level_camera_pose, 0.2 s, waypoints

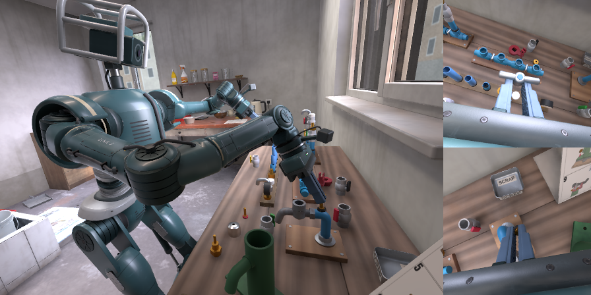R 211 269 435, 42 87 -25, -51 -1 -86, 6. L 158 159 851, 69 71 -15, -21 0 -98, 16. Base. Camera 1222, -2 28 96, 100 9 0
R553567359542587475449499414006 L539540463569571485479500402016 B500500500

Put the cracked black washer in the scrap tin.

R550567354541587473447499415001 L539540463569570485479500402000 B500504513
